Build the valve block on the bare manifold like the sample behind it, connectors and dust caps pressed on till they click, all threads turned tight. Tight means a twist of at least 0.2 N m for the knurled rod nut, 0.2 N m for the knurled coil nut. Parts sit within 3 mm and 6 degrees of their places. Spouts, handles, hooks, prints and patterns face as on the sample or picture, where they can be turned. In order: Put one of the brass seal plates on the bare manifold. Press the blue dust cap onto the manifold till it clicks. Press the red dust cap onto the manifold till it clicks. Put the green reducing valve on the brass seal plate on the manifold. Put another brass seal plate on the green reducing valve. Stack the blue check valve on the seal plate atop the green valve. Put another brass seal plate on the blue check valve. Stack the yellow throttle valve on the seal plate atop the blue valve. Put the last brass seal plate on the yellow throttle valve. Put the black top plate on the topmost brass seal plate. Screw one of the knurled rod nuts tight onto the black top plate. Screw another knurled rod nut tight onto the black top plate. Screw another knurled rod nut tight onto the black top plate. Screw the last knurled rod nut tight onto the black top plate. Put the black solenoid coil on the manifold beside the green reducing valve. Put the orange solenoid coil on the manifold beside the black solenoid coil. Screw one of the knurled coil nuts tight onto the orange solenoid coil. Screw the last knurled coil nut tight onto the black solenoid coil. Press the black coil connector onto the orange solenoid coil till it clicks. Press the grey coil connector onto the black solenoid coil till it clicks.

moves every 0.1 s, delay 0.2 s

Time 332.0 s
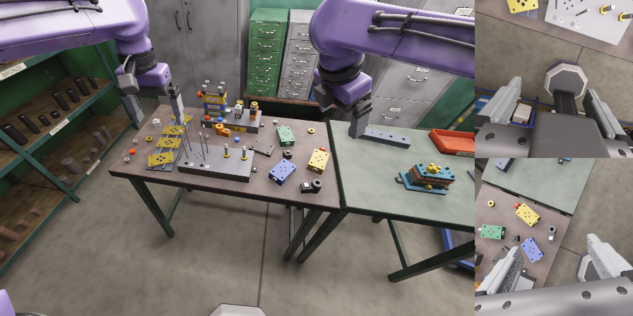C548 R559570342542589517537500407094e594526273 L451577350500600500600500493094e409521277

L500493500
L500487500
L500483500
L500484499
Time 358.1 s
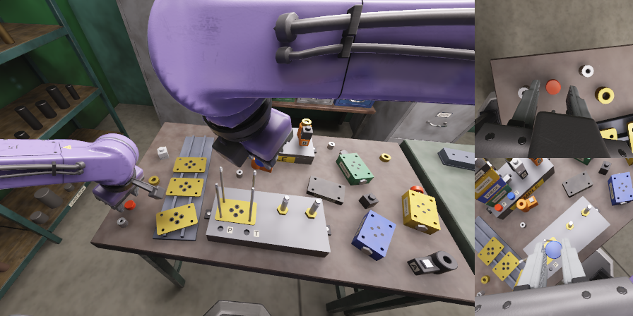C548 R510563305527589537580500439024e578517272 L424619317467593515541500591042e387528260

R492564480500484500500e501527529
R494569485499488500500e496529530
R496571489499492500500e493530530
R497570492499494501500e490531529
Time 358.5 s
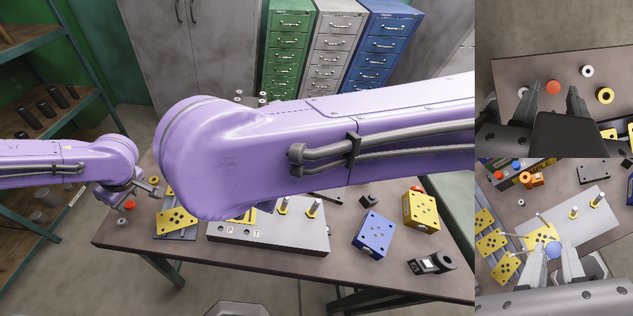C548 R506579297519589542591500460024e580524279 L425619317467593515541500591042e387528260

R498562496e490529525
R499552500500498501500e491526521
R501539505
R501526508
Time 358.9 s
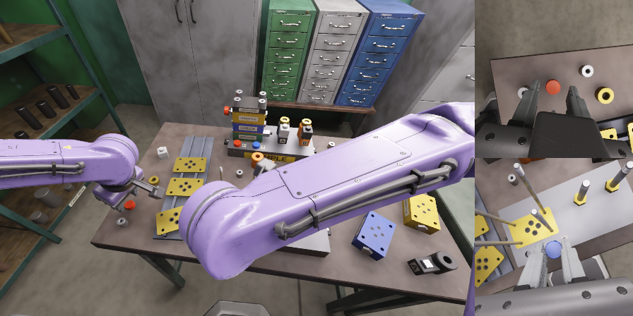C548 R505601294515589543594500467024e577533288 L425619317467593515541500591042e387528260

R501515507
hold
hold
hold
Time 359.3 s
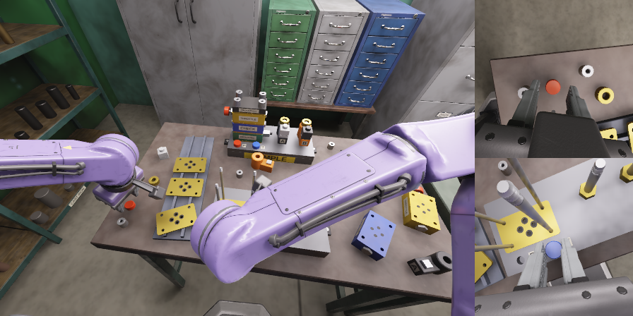C548 R505612296515589543595500467024e575539293 L425619317467593515541500591042e387528260

hold
R500502500
R500504499
R500506499
R500507499
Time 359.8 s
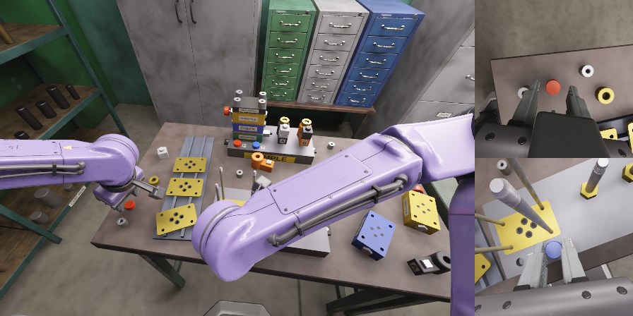C548 R505613297514589543595500467024e575540293 L425619317467593515541500591042e387528260

R500508500
R500509500
R500510500
R500510500
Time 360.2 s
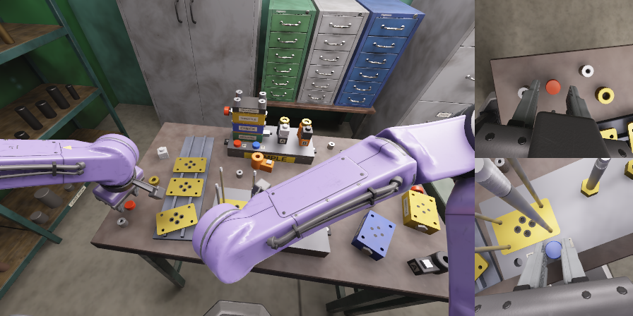C548 R505615296515589543595500467024e575541294 L425619317467593515541500591042e387528260

R501511500
R501514500e499511505
hold
R501513500
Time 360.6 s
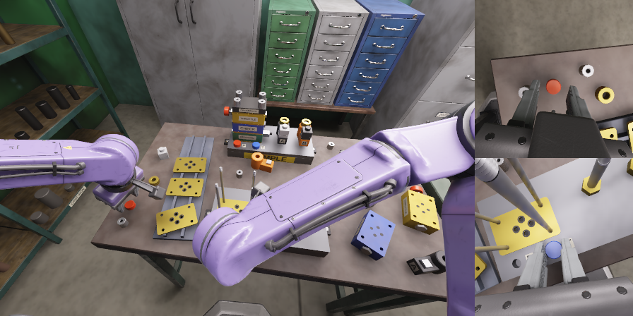C548 R505616297515588544595501467024e574541294 L424619318467593515541500591042e387529261

hold
L500500501
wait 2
R501508500
R501504500
R501501500
R501499500
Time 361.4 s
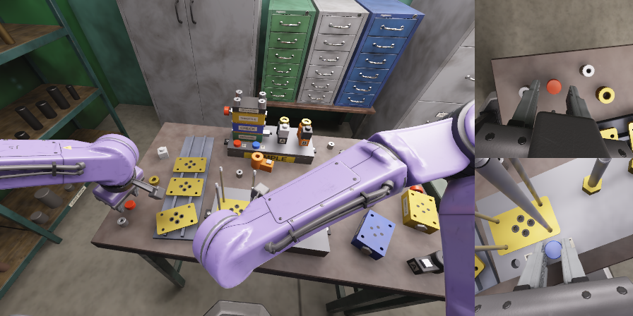C548 R505617297515588545595501468024e573542295 L424619317467593515541500591042e387529260

R501498500
hold
hold
hold
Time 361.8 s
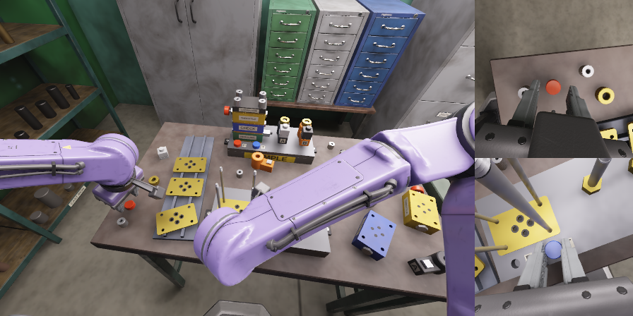C548 R505617296515589543595500467024e574542294 L425619317467593515541500591042e387528260

hold
R500500500
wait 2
R500499500500500500510
R500499500500500500509
hold
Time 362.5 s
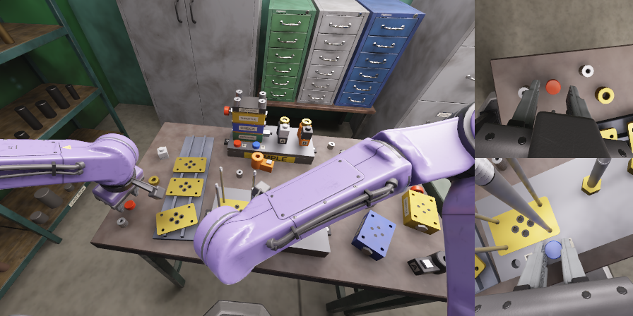C548 R505616297515589543595500467024e575542294 L424619317467593515541500591042e387528260

hold
R500496500
R500489500
R501485502502500499500
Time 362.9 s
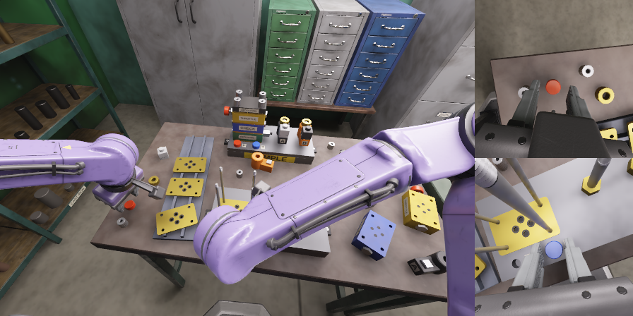C548 R505616297514589543595500467033e575541294 L424619317467593515541500591042e387528260

R502486505506500498500
R503490507507500497500e496492496
hold
hold
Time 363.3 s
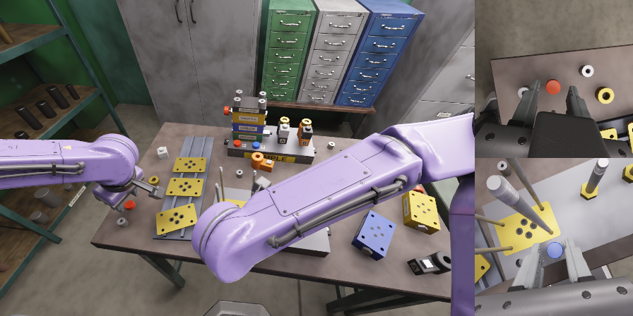C548 R506612297515588545595500467033e575539292 L424619317467593515541500591042e387528260

hold
R500500500500500500467
hold
hold
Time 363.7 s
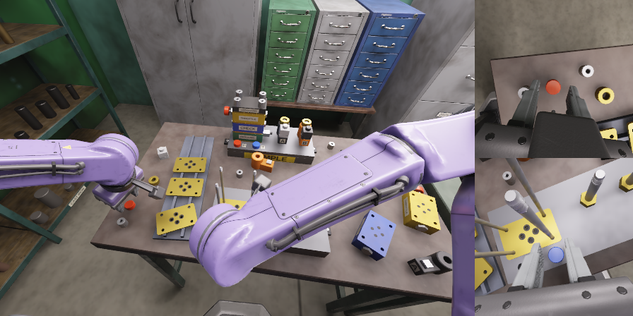C548 R506611298517586549595500467033e574538292 L424619317467593514541500591042e387528260

hold
R500501500
R500504500
R500507500
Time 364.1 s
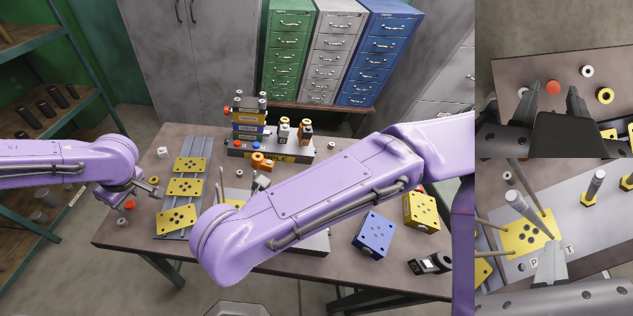C548 R506611298517586548595500468000e574538292 L424619317467593515541500591042e387528260

R500509500
R500509500
R500509500
R501510499
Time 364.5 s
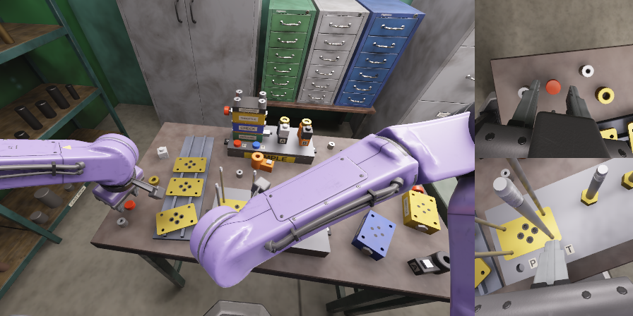C548 R506613299517586548595500467000e574538292 L424619317467593515541500591042e387528260

R501513500500500500500
R501515500
R501518500
R501519500
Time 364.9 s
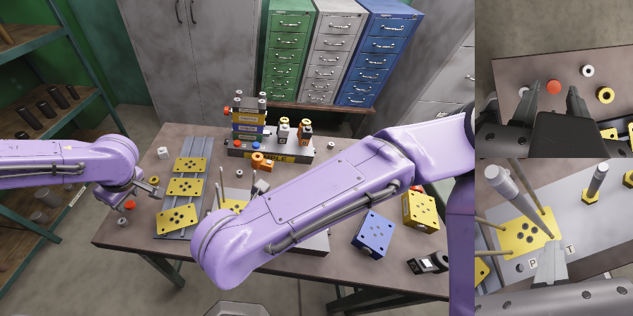C548 R506614299517585550595501468000e573539293 L424619318467593515541500591042e387529260

hold
hold
hold
R501514500
